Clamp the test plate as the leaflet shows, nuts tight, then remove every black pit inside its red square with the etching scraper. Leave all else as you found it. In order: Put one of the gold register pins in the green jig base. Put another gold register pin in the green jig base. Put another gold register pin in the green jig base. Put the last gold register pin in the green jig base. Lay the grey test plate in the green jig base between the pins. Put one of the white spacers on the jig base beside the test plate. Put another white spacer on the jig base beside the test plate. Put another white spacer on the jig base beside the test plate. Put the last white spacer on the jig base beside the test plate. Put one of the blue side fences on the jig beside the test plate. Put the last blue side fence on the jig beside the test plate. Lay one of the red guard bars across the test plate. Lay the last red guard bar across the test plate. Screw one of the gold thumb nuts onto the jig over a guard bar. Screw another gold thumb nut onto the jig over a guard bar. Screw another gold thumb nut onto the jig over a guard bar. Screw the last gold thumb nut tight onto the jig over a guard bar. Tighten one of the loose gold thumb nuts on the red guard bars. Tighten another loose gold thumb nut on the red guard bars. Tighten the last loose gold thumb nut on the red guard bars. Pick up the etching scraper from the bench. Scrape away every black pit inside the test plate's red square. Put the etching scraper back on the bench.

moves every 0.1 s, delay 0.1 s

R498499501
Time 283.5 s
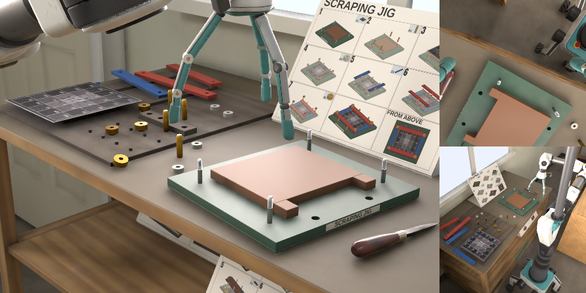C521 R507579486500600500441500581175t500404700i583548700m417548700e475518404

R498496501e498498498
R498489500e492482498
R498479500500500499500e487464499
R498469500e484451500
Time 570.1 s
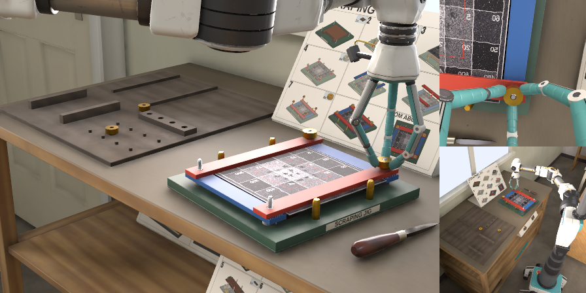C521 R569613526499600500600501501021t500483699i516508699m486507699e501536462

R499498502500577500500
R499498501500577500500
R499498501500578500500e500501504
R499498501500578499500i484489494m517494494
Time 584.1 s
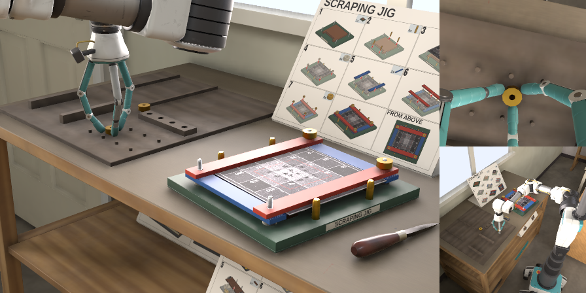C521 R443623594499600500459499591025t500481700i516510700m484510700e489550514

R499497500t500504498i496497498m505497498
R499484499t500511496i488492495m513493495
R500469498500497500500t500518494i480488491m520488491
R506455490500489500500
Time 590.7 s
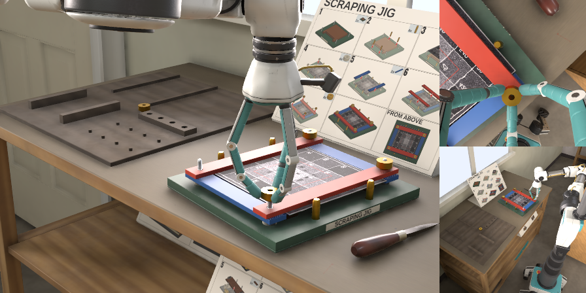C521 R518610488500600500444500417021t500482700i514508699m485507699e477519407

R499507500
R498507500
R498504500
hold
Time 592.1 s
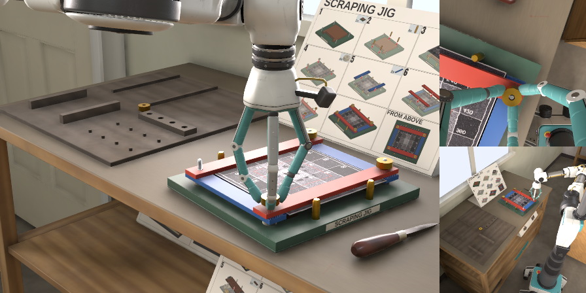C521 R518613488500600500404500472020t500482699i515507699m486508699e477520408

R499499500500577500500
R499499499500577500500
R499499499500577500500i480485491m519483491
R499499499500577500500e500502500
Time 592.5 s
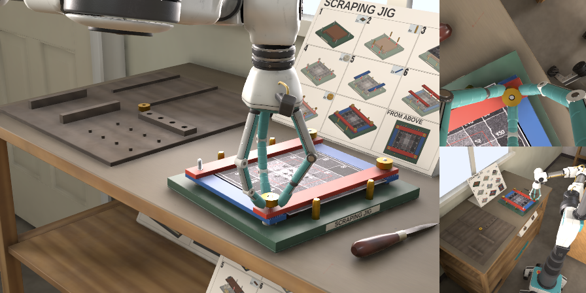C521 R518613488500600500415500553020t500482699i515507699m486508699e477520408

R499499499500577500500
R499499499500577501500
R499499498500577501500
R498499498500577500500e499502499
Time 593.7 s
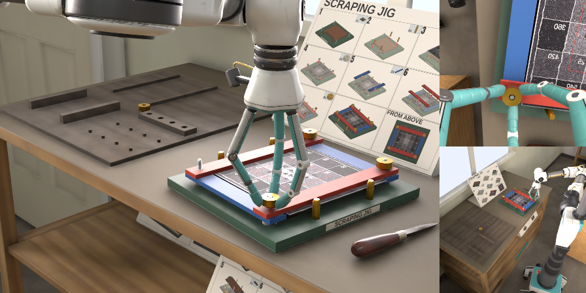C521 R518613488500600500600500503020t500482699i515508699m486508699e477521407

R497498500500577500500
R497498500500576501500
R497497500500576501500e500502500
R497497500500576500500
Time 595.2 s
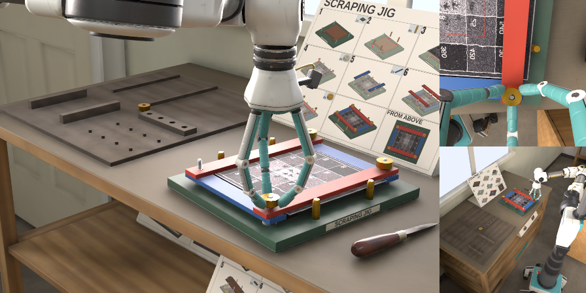C521 R518613488500600500517500402020t500482699i515508699m486508699e477521407

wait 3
Rt500518495i480486491m517484492
Rt500509498i490493497m508492497
R498497501500496500500t500500499i500500501m500500501
R498497502500476500500t500499500i501500500m499500500
R498498502500452500500t500499499i501500499m499500499
R498498501500434500500t500498500i501500499m498500499
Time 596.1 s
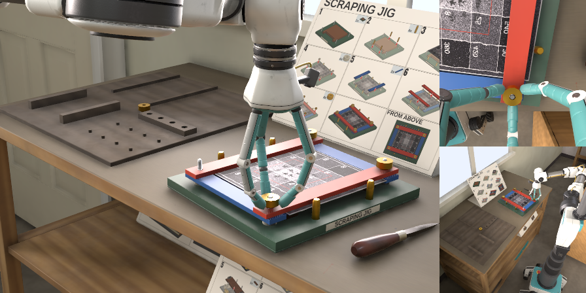C521 R518613488500600500537500407025t500481699i517510700m484509700e477521408

R498498501500426500500t500497500i502500499m498501499e501501501
R498498501501424500500i502501500m498502500
R498498501501423500500t500499500
R499498500501423500500
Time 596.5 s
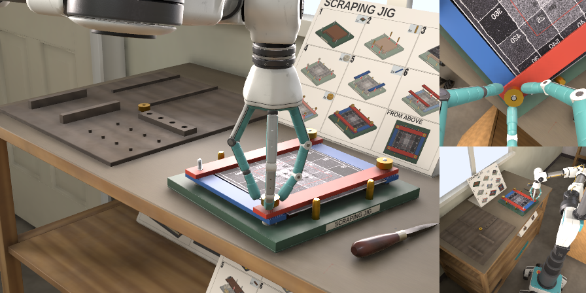C521 R518613489500600500594501465030t500478699i519510699m481510699e477520408

R499498500500423499500e500501500
R499499500500423499500
R498499500500422499500
R498499500500422500500i501501500m499500500
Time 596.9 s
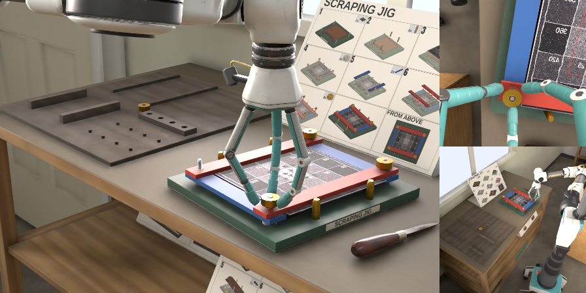C521 R518613489500600500588500548031t500478699i519510699m481511699e477520408

R498498500500423500500t500499500m499501500e500500500
R499498500500423500500i501501500
R499499500500423500500
R499499500500423500500
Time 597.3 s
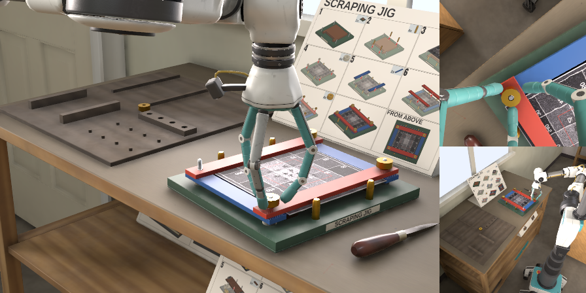C521 R518612489500600500521500598033t500477699i520511699m480511699e477520408

R498499500500423500500e501501501
R499498500500423499500
R499498500500422499500
R498499499500422499500e499501499
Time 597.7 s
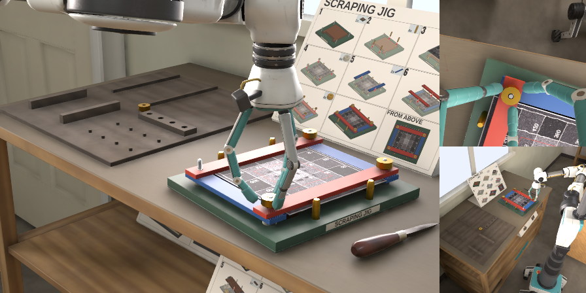C521 R518612489500600500440500580033t500477699i520511699m480512699e477520408

R498499500500422500500
R498498500500423500500
R499498500500423500500
R499498500500423500500e501500501
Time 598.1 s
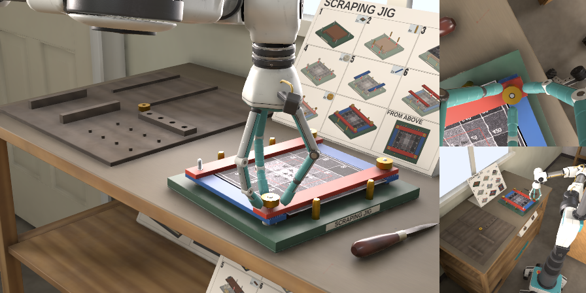C521 R518612489500600500400500507033t500477699i520511699m480512699e477520408

R499499500500423500500
R499499500501423500500
R498499500501427499500
R498498500501446499500e499502499
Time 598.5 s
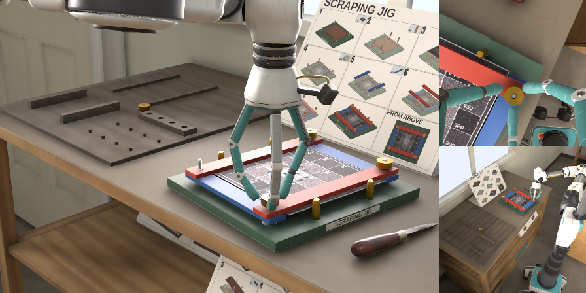C521 R518613489499600500429500429033t500477699i520511699m480512699e477519408

Ri500501500
R499498499500488500500
R499499500
hold
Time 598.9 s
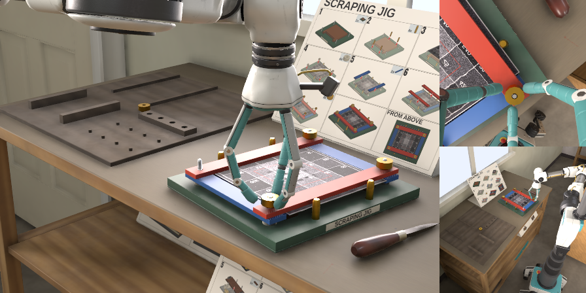C521 R518612489500600500451500413033t500477699i520512699m480512699e477520408

hold
Rt500504500i496497500m504498500
hold
Ri500499500m504498500
R498498500500504500500t500503501i501500500m504498501
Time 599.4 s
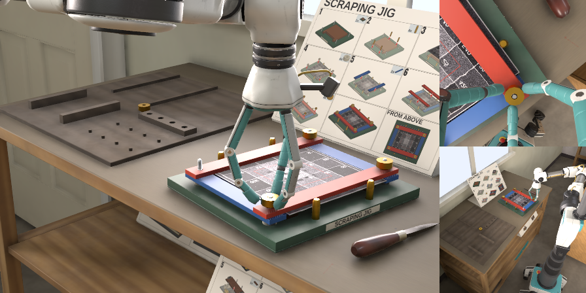C521 R518613489500600500451500413027t500481699i519511700m483510699e477520408

R498499500500524500500t500503501m504498501
R498499500500547500500t500504500m504497500
R499499499500566500500t500501500i498500500m502498499
R499499499500574500500t500506498i493496498m507495497
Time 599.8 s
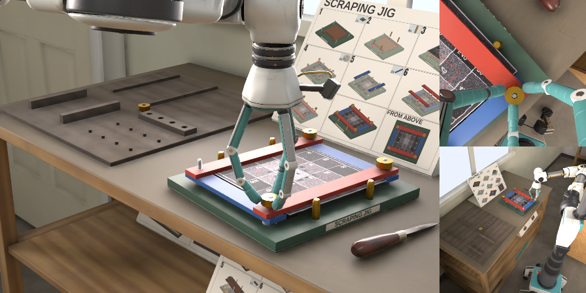C521 R518613489500600501427500431024t500483700i520511700m486508700e477520408

R499499499499577500500t500511496i487493496m513493495e501502501
R499499499499577500500t500516494i482490493m517490493
R498499499499577500500i483491494
R497499498500577500500
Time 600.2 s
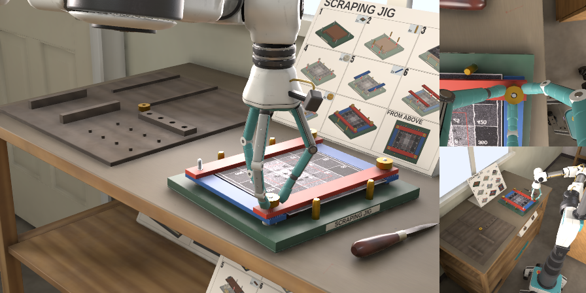C521 R518613489500600500400500508020t500484699i518510699m488507699e477520408

R497498498500578500500t500514495i484490494e499502499
R496498499500578501500i485490494m517492493
R496499499500578501500
R496499499500577501500
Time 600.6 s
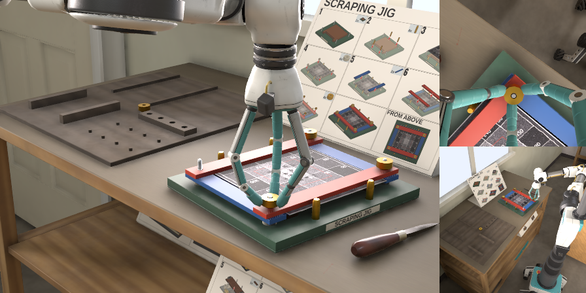C521 R519613489500600500442500581020t500483699i517510699m487506699e477520408

R495499500500577500500e500502500
R495498501500577500500i486489495m517493494e500502500
R495498501500577500500e500502500
R495499501500577501500e501502501
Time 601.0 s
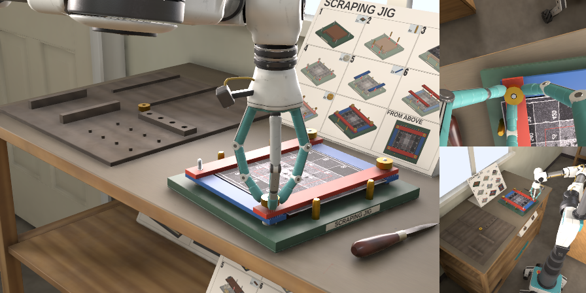C521 R519613488501600500523500597020t500484699i517510699m487506699e477520408

R496499502501577501500e500501500
R496499503501577501500e501502501
R496499503501577500500i487488494m518492493e500500500
R497499503500577500500e501501501
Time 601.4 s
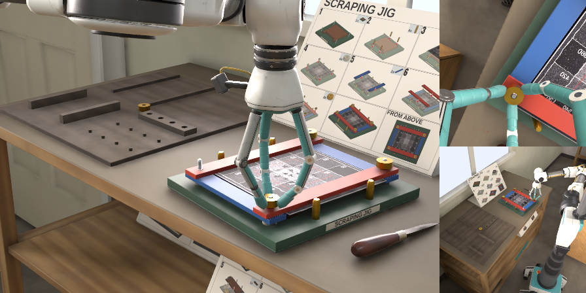C521 R518613487500600500589500546020t500484699i517510699m487507699e477520407

R497499503500577500500
R498499504500577500500
R499499504501578500500e501502501
R499499503501578500500e500502500
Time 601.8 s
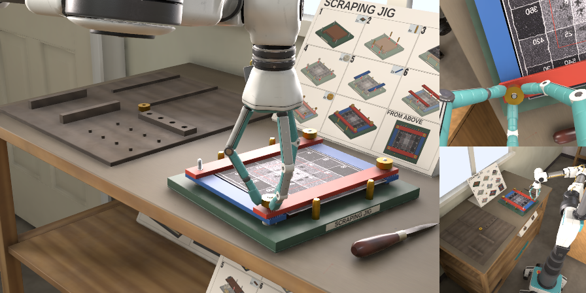C521 R518613487500600499593500463020t500484699i517510699m488507699e477520408

R500499503501578500500
R500499502500573500500
R501499502500553500500
R501499502500530499500
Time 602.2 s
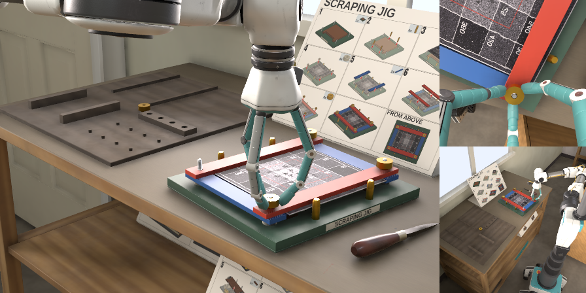C521 R517613488499600500534500406020t500484699i518509699m488507699e477520408

Ri485488494m516491494
hold
hold
hold
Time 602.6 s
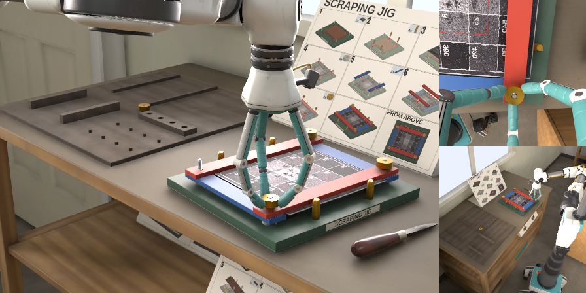C521 R517613488500600500517500401020t500484699i518509699m488507699e477520408

R499499500500500500500
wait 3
R499499500500500500500
hold
hold
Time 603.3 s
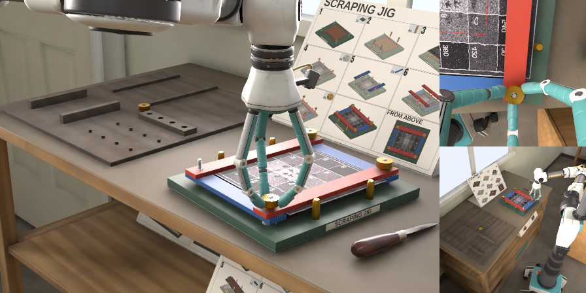C521 R517613488499600500517500401020t500484699i518509699m488507699e477520408

hold
R500499500t500510497i489492496m510494496
R501499501501495499500t500503499i497498499m503498499
R502499501501475499500t500499500i501500500m499500500
R502499501501452499500t500499500i501500500m499501500
R502499501500434500500t500498500i502501500m500501500
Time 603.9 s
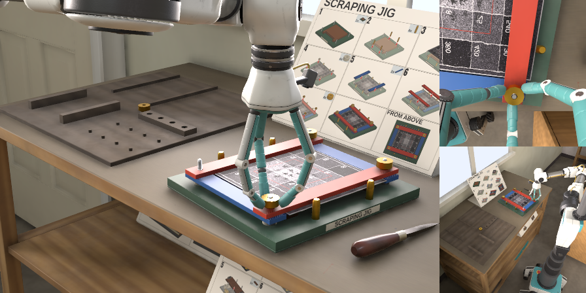C521 R518613488500600500537500407024t500483699i519510699m484507700e477520408

R501498501500426500500t500498500i503502500m501502500e501500501
R501498500500423500500t500497500m501503499
R500498500500422500500i501500500m502503499
R500499500500422500500i498499500m502501499e500502499
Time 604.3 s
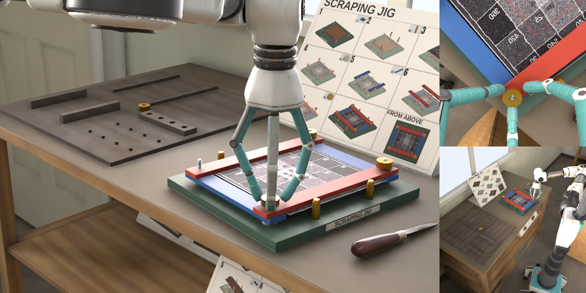C521 R518613488500600500593500464031t500479699i522511699m483510700e477520408

R499499500500422500500i498499500
R499498501500423500500
R499499500500423500500t500499500m498500500
R499498500500423500500
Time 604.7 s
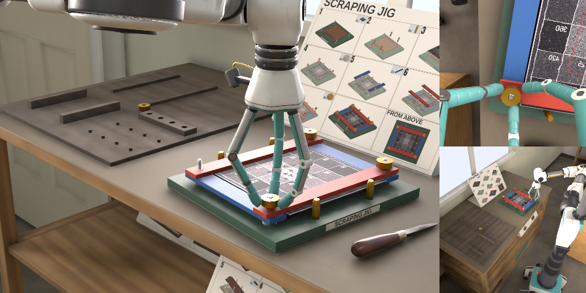C521 R519613489500600500588500547029t500478699i520510699m484511699e478520408

R499499500501422500500e500501500
R498498500501422500500
R498498500501423499500m499500500
R498499499500423499500
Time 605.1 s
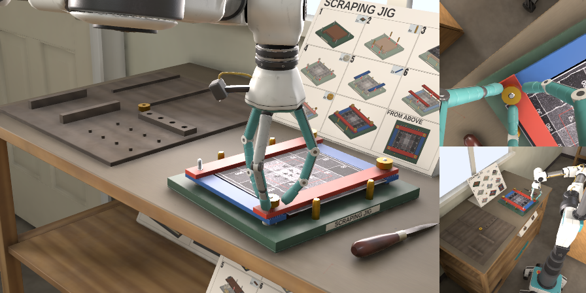C521 R519613489500600501521499598031t500478699i520510699m482511699e477519408

R498499499500423499500i500501500m498501500e499501499
R499499500500422500500t500499500
R499498500500422500500
R499498500500423500500
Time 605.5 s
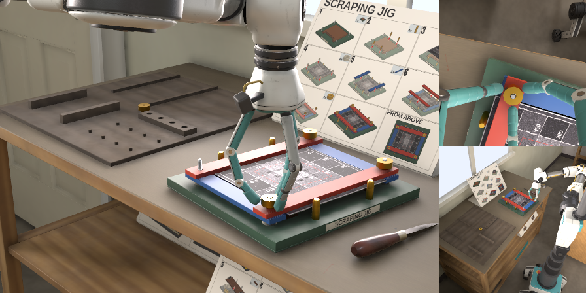C521 R519613488499600500440499580033t500477699i520511699m480511699e477519408

R498498500500423499500
R498499500500423499500e500501500
R498499500500422499500
R499499500500422500500
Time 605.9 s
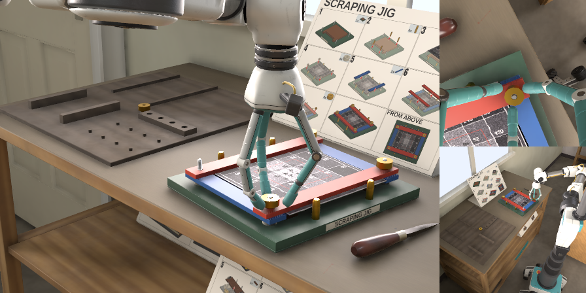C521 R519613489500600500400500507033t500477699i520511699m480512699e477519408

R499499500500423500500
R499499500500423500500e500502499
R499498500501427500500
R498498500501446499500
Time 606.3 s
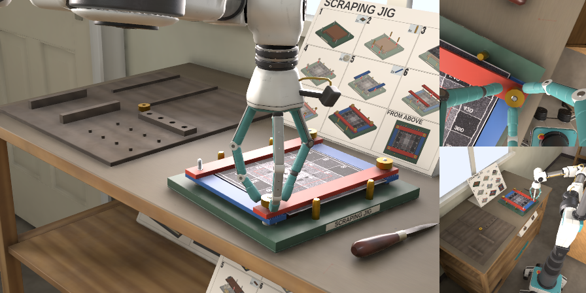C521 R519613489500600500429500429033t500477699i520511699m480512699e478519409

hold
R498499500500488499500
hold
hold
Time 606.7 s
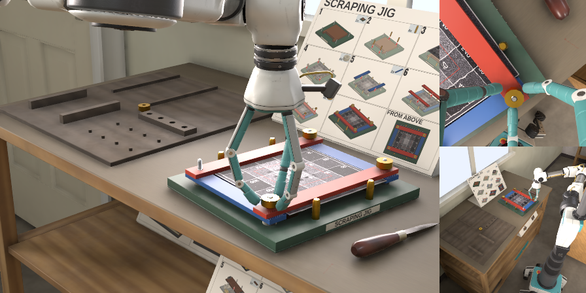C521 R519613489500600500451500413033t500477699i520511699m480512699e477519408

hold
Rt500504500i496498500m504498500
R499498499500501500500
Rm504498500
R499498500500504500500t500504500i497498500m499500500
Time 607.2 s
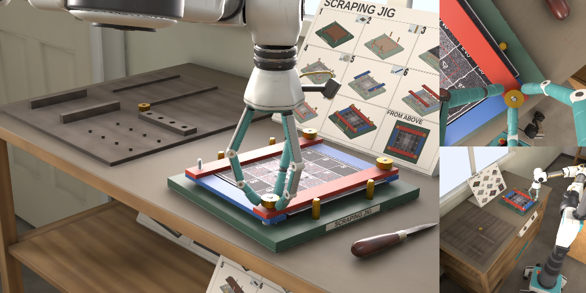C521 R519613489500600500451500413027t500480699i517510699m482510700e477519408

R499498500500524500500i496498501m499500500
R498499500500547500500t500504501
R498499500500566500500t500504501i501501500m501500500
R497499500500574500500t500505500e500502500
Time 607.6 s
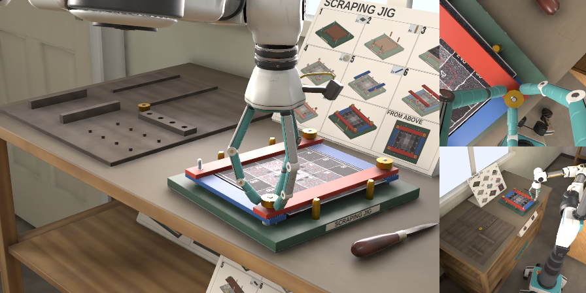C521 R519613488500600500427500431024t500485700i517507701m481511700e477519408

R497499500500576500500t500503499i492498498m504498499
R498499499500577500500t500507497i484492495m510494497
R498499499500577501500t500512495i478488492m515491494
R498498500500577501500t500515494i477488491m515491494e501501501
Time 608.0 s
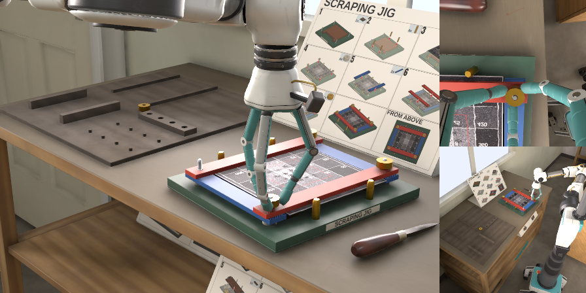C521 R519613488500600500400500508021t500485700i517508700m485509699e477519408

R498498500500577500500t500513495i479489492m513494495
R497498501500578500500t500515495i478489492m514494495
R497498501500578500500e500501500
R497498501500578500500
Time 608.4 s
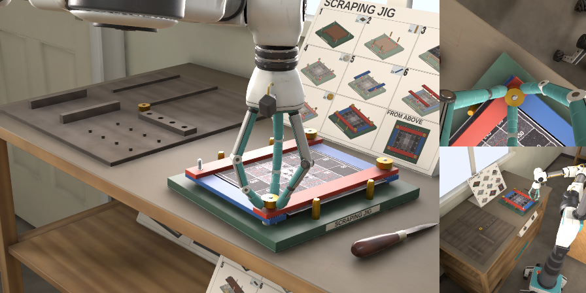C521 R519613488500600500441500581020t500485699i517508700m485508698e477519408

R498498502500577500500i479488492
R498498502500577500500e499502498
R498498502500577500500
R498498502500577499500
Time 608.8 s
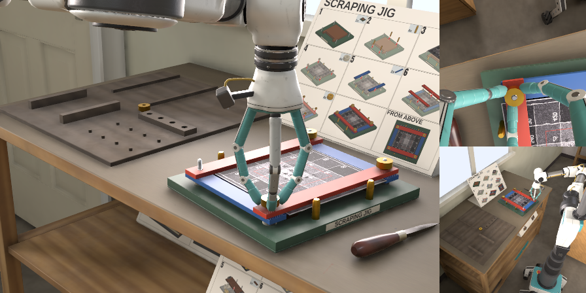C521 R518613488499600500523501597020t500485699i517508700m485508698e477519408

R499497502500578499500
R499497503500578499500m515495495e500503499
R499497502501578499500
R500498502501577499500
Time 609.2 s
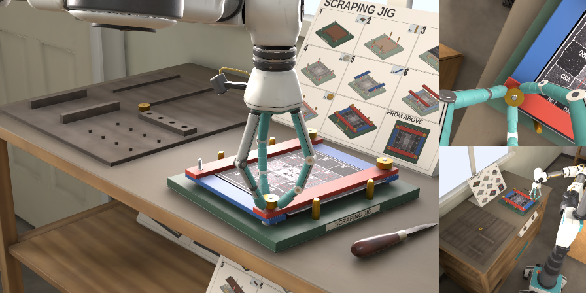C521 R518613488500600499589501546020t500485699i517508700m485508698e477520408

R500498502501577499500
R500498502500577500500
R501497501500578500500e500501500
R501497501500578500500
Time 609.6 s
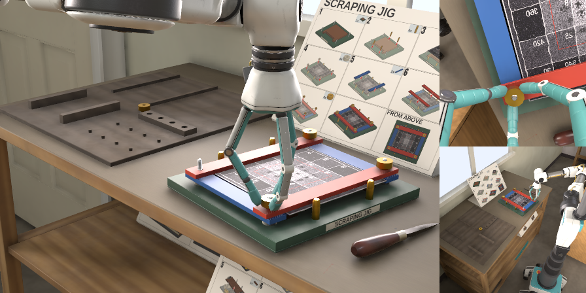C521 R517613488500600500593500463020t500485699i517508700m485508698e477519408

R501497500500578500500
R500497500500574499500e500502500
R500497499500554499500
hold
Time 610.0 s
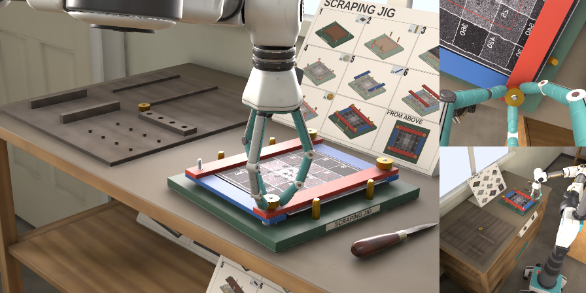C521 R518613488499600500534500406021t500485699i517508700m486509698e477520408

hold
R500497499500503500500
hold
hold
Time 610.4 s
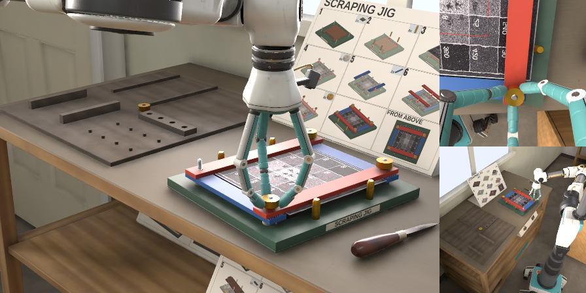C521 R518613489500600500517500402021t500485699i517508700m486509698e477520408

hold
Rt500507498i489494497m508498498
Rt500501500i500500501m501500500
Rt500499500i501500500m499500500
R500495499t500499500i501501500m499501500
R499483500500497500500t500499499i501501499m498501499
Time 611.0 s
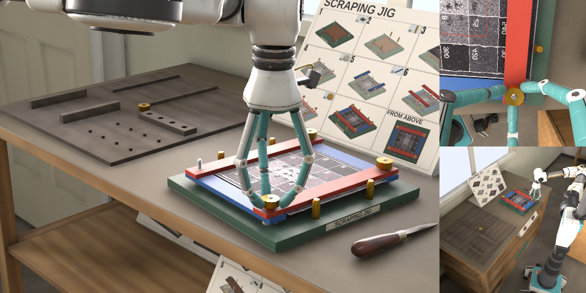C521 R518613488500600500517500401024t500483700i519508701m484509699e477520408

R497471505500494500500t500498499i502502499m498502499
R490466521500484499500t500491499i506504499m493504500
R481472540500474500500t500490500i505505499m493504501
R475482556500467500500
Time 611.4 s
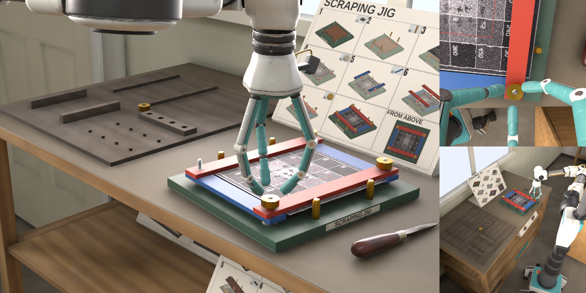C521 R517605491500600500526500404036t500476699i523511700m479512698e479520410

R472491563500464500500i501502500
R471496565500463500500
R470498566500463500500
R470499566500463500500
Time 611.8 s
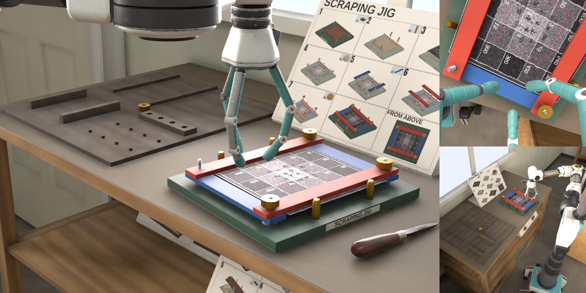C521 R508602511500600500562500421043t500472699i525514699m476514699e489525424

R471499566500463500500
R470499566500463500500
R470499566501462500500e521513563
R470499566501462500500e517512564
